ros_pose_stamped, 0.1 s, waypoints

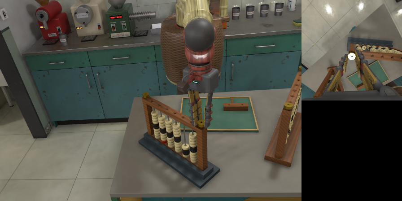R 873 -21 255, -1 1 -100, -62 -78 0, 24. Base. Camera 1549 -79 781, -83 -12 -54, -6 99 -12
pose: {position: {x: 0.8731, y: -0.0212, z: 0.2547}, orientation: {x: -0.944, y: 0.330, z: 0.004, w: 0.002}}
gripper: {position: 0.0243}
base: {forward: 0.0000, left: 0.0000, turn_left: 0.000}

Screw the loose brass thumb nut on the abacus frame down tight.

pose: {position: {x: 0.8728, y: -0.0230, z: 0.2542}, orientation: {x: -0.886, y: 0.464, z: 0.004, w: -0.002}}
gripper: {position: 0.0141}
base: {forward: 0.0001, left: -0.0008, turn_left: 0.000}
